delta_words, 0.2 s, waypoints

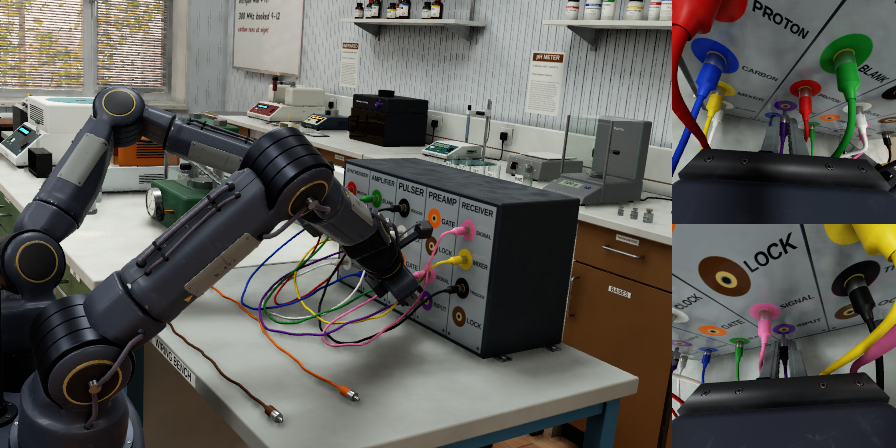R 165 433 1351, 46 65 60, 49 38 -79, 12. L 66 381 1513, 74 66 15, 49 -37 -79, 12. Base. Camera 496, 1 22 98, 100 -7 0

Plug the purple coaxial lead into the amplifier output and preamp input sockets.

R right 1 close 12 L right 1 tipaway 0 close 12 B500500500
